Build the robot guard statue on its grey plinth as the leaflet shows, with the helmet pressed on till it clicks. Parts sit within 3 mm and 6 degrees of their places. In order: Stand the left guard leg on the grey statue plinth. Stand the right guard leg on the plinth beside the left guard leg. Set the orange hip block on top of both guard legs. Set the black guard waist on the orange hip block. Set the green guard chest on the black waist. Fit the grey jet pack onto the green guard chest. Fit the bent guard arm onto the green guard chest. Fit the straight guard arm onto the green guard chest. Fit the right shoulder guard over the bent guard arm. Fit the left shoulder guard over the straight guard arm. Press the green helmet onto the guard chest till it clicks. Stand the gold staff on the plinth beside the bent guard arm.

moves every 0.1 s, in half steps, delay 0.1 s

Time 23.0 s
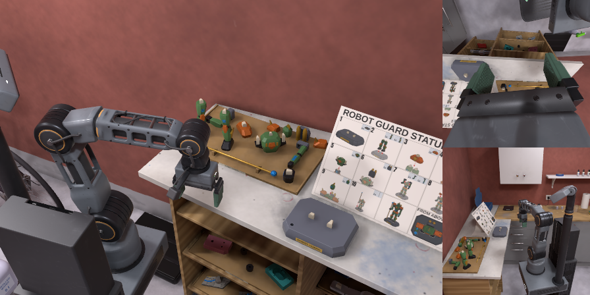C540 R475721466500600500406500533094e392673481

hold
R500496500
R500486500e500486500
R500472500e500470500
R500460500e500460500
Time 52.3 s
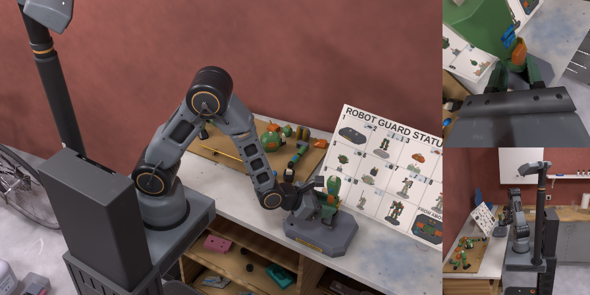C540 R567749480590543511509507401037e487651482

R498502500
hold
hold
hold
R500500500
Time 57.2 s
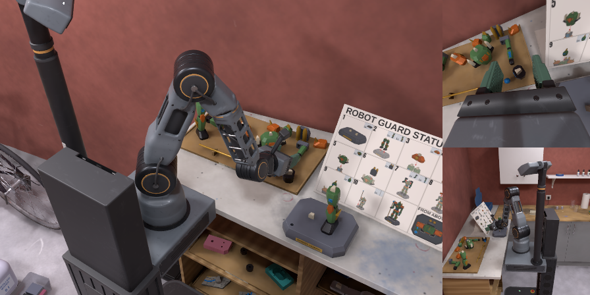C540 R537741534553539575582501442056e474645493

R423514566469448500500
R427516556468450495500
R435514548467452491500
R442512543466452487500
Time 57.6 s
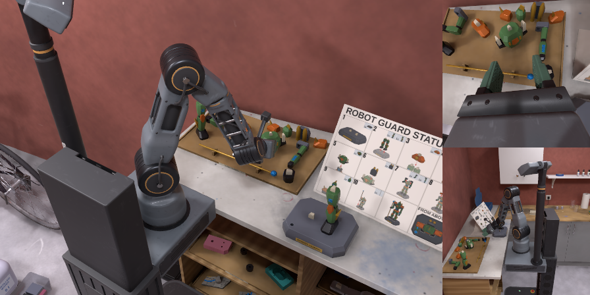C540 R521744548524557578597490478056e467642497

R449506540469454481500
R455502540470454477500
R463496541474454476500
R468492544479454473500
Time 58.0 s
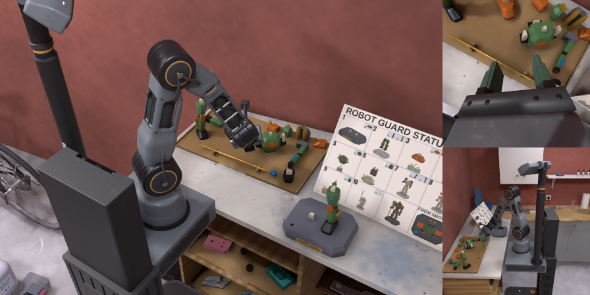C540 R510745557508573568595474516056e461641499

R469486553481452472500
R467480559485450472500
R466478566491450476500
R464476574495448476500
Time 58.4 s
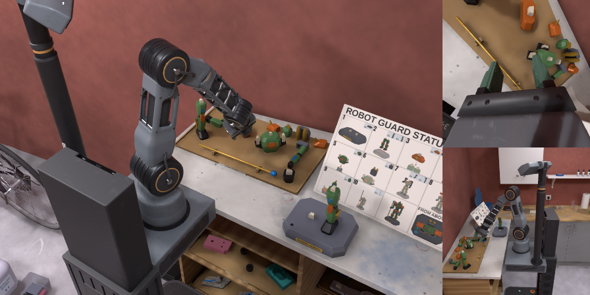C540 R503742569501580560575460552056e458641502

R459474577494446480500
R451472580495444485500
R447474577494444489500
R444476572491444494500
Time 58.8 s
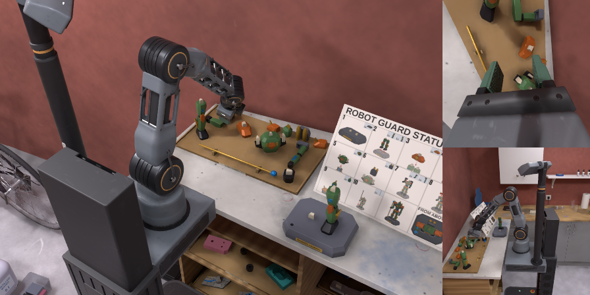C540 R493736586489584553541455579056e458642508

R443478566486444497500
R445482558484446499500
R451484549479448502500
R457486538473450503500
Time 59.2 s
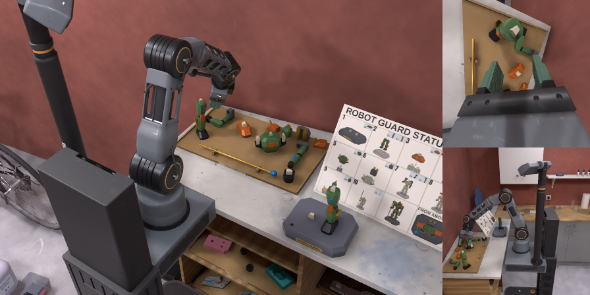C540 R481732600473590535503465593056e460646519

R466490524467456501500
R475494513465460499500
R485500505469470500500
R490504500474478499500
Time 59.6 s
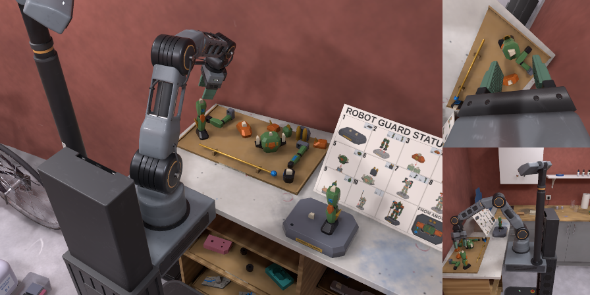C540 R474729605467594502472488595056e462653532

R494510499482488498500
R496514499490494500500
R498510500
hold
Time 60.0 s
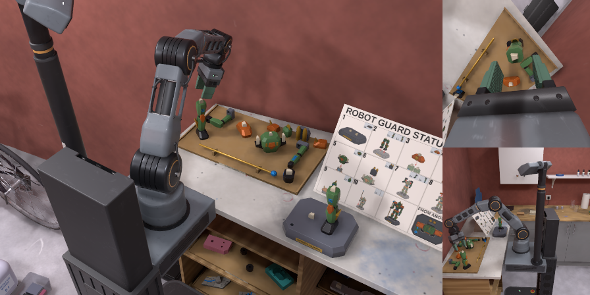C540 R473732604467594488464500593056e462656536

hold
hold
hold
R498504498
R495510495500498498500
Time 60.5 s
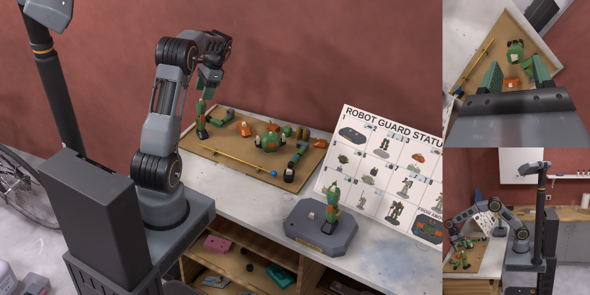C540 R473732604467594488465500594056e462656536

R491522492
R491532492500498498500
R491542494
R493544496
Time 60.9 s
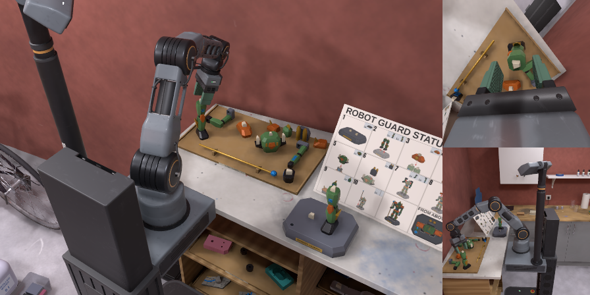C540 R471739603469594488463500593056e462657537

R493542496
R495534497
R496524497
R498514500
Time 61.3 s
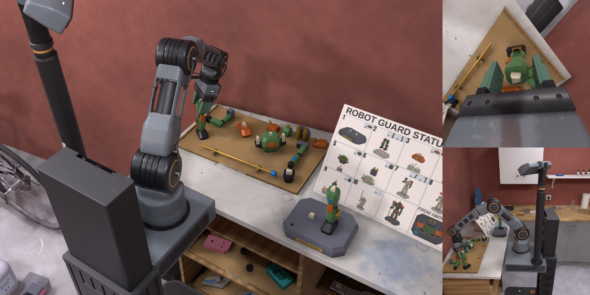C540 R470746602469594488463500593056e462658539

R498506500
hold
R500500500500500500470
hold
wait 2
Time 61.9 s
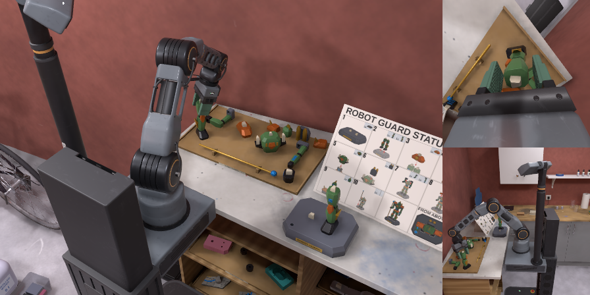C540 R470747602469594488463500593056e462659539

hold
hold
hold
hold
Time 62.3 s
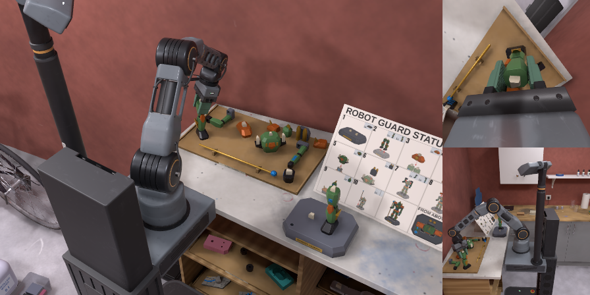C540 R470747602469594488463500593038e462659539

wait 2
R500490500
R500476500500498500500
R500454500502498502500
R503440495502498502500
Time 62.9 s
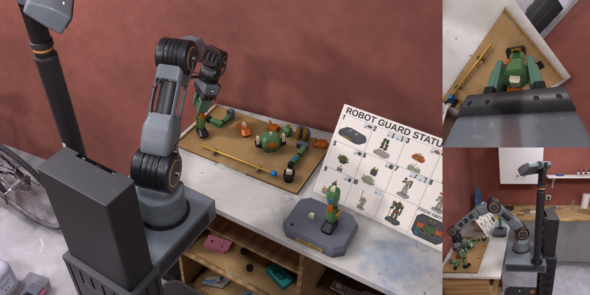C540 R469742602468594488462499593038e461657537

R523448466502504500500
R548466434500514500500
R560482417498518500500
R563488415498520500500
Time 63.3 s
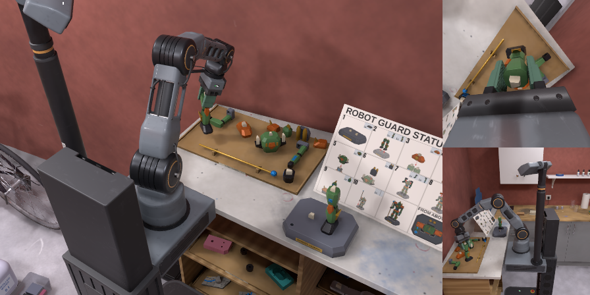C540 R478734590467594491470499595038e462650526

R562492417498522500500
R563494415498524498500
R565494415498524498500
R565494415498526500500
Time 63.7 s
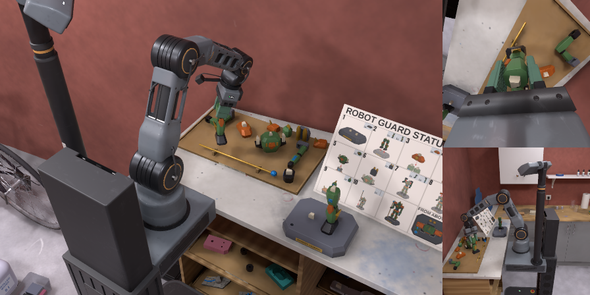C540 R491733572467594496487499599038e464645515

R565494413498526500500
R565494415498526500500
R565494415498528500500
R566494418498528500500
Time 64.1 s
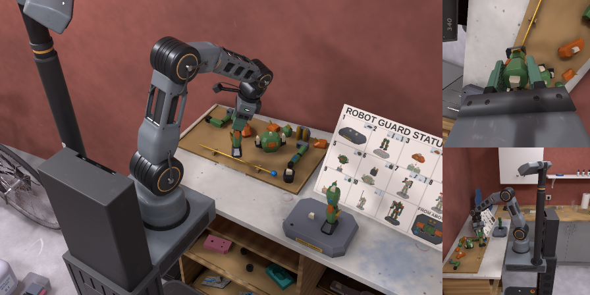C540 R505732553467594503508500600038e465643506

R566494416498528500500
R567494416500528500500
R566496418500526500500
R568496416498526500500
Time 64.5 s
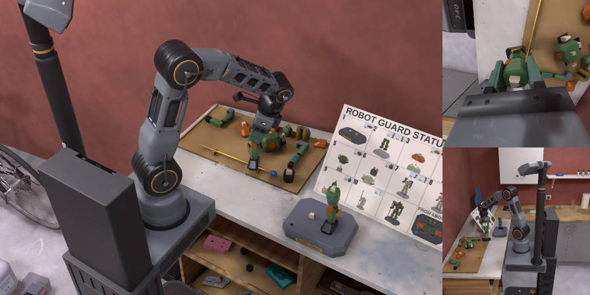C540 R519730535468594510528500596038e468643500

R568496416498524500500
R566494418498522498500
R567494416500520500500
R568496416500518500500
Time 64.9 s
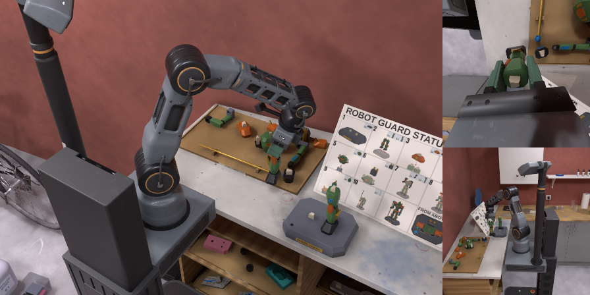C540 R533729517470594515544500590038e474645496

R570496417500516500500
R568496418500514500500
R564498419498510500500
R561500425498508500500
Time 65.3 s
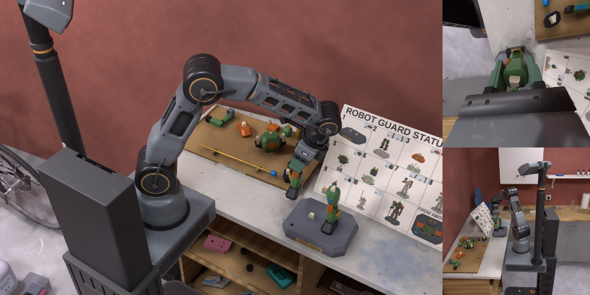C540 R548728499471594518553500585038e484649490

R550506437500506500500
R536512452500504500500
R523514470
R511514486
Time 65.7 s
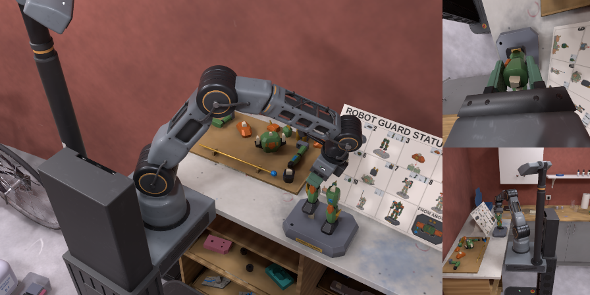C540 R556730488472594519556500583038e491654486

R505508495
hold
hold
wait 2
R500502500
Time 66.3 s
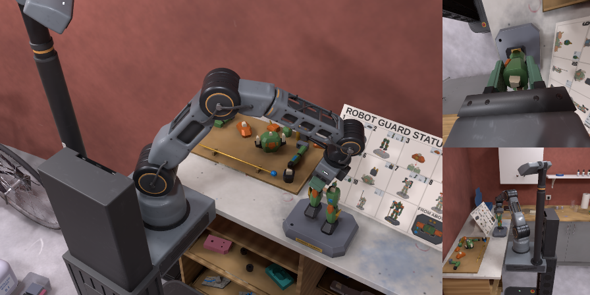C540 R557731488472594519556500583038e492655486

R498506500
R498508500
R498508502
R498508502
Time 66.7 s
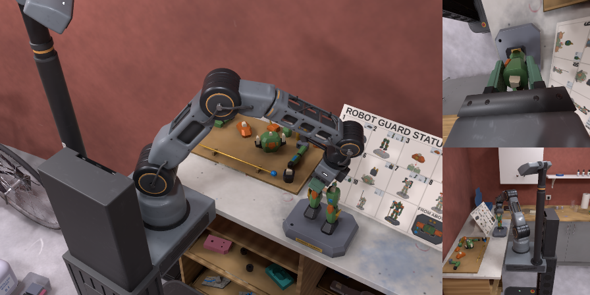C540 R556733488472594519556500583038e493655486

R498510502
R498510500
R500510500
R500508500
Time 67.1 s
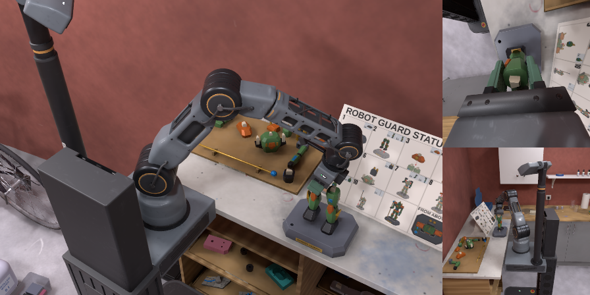C540 R556735488472594519556500583038e493655486

R500508500
R498508500
R498508500
R500508500
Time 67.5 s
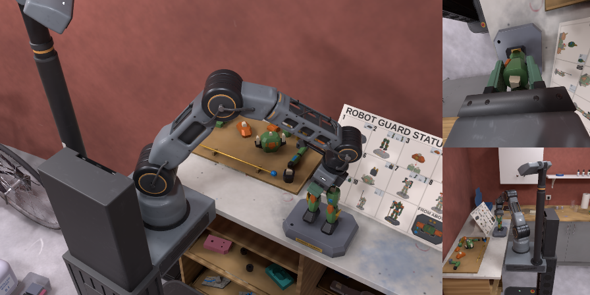C540 R556737488472594519556500583038e494656486

R500508500
R500508500
R500508500
R500508500
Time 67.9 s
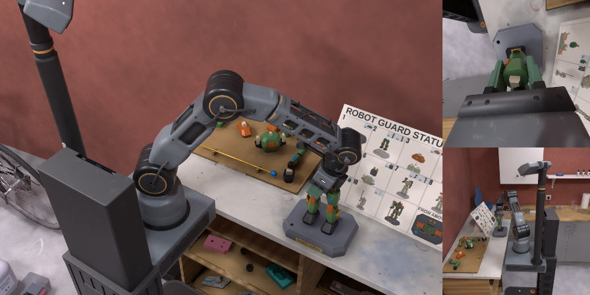C540 R556739488472594519556500583038e494656486

R500508500
hold
R500502500
hold
hold
R500500500
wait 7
R500500500500500500516
hold
hold
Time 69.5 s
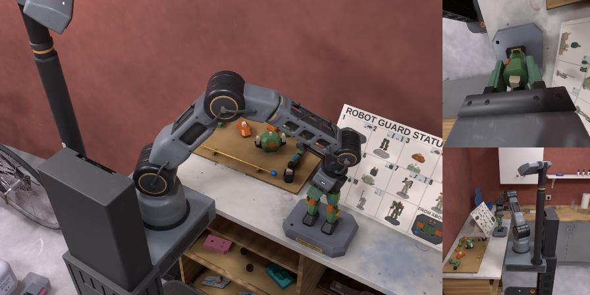C540 R556740488472594519556500583038e495657486

hold
hold
hold
hold
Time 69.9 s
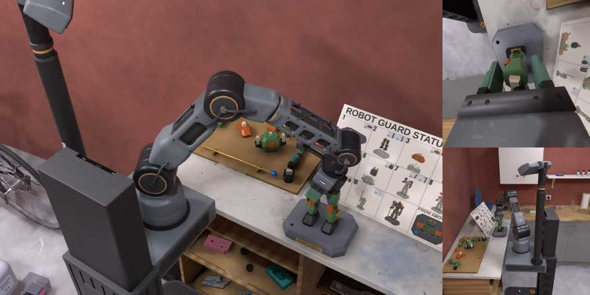C540 R556740488472594519556500583054e495657485

hold
R502490500
R504476499
R507460497
R509446496502500498500
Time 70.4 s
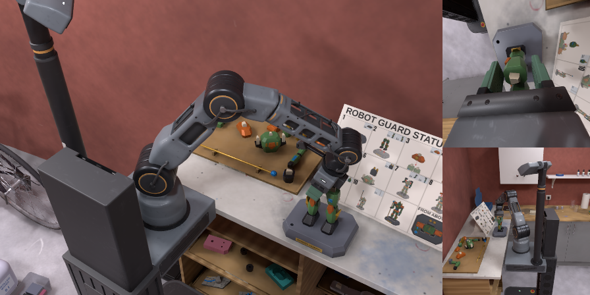C540 R557737488472594519556500583054e494656486

R505444503502498498500
R499452514500496498500
R488472536496494497500
R478492557495494495500
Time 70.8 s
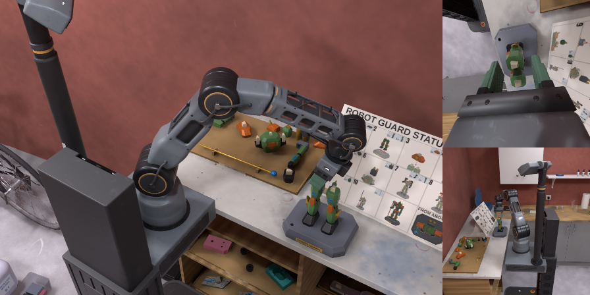C540 R557726490473594519554499584054e490653487

R471508572493492493500
R467514579493488493540
R464518586495484493500
R461522592497482493500
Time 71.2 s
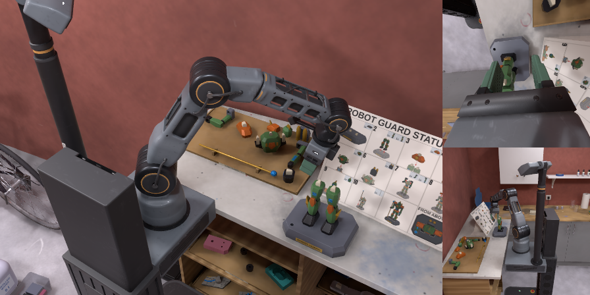C540 R551728506477597512547500588054e483649494

R458526593499480496500
R460526596499478496500
R460526594499478496500
R460526596498476498500
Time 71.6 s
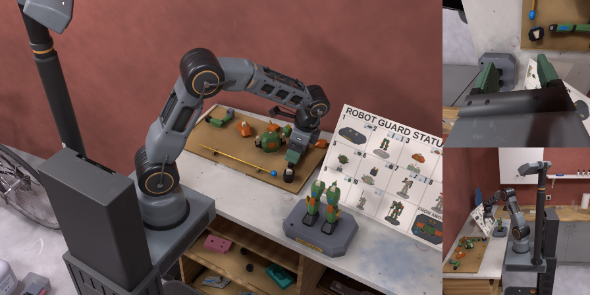C540 R542733527479598507533500594081e480648502

R460528594500474498500
R460528594500474498500
R460528594500476498500
R462528594502476498500
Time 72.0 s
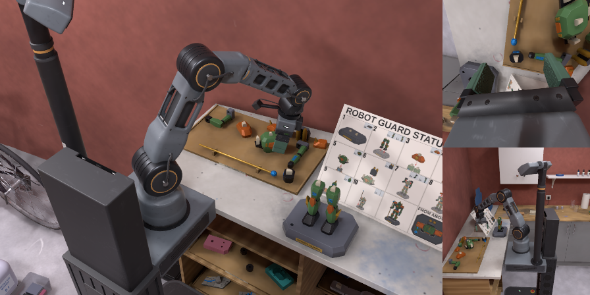C540 R533739547480598502514501599094e480650511

R462528594502476498500
R462528596500476498500
R462530596500476498500
R462530596502476500500
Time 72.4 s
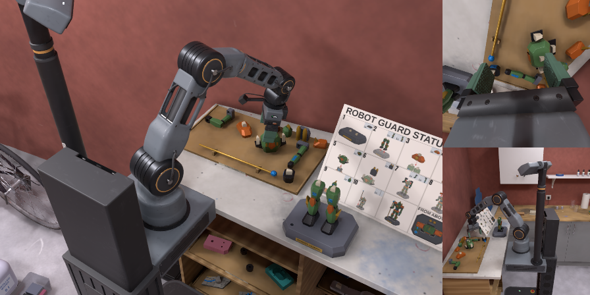C540 R525746568482598498496501600094e480655522

R462528594502478500500
R462528594502480500500
R462528592502480500500
R466530585502482500500
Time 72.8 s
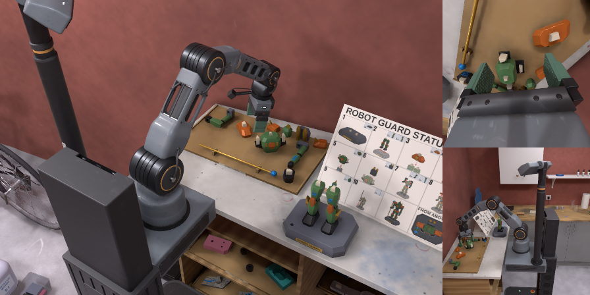C540 R516752589482598496479501598094e480663535

R472530568502486500500
R479532551502490498500
R488528528502494498500
R496520511
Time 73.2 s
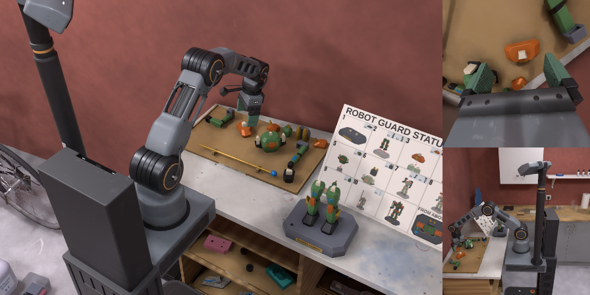C540 R511759603483598494469500595094e479671543

R500510502
R500502500
hold
hold
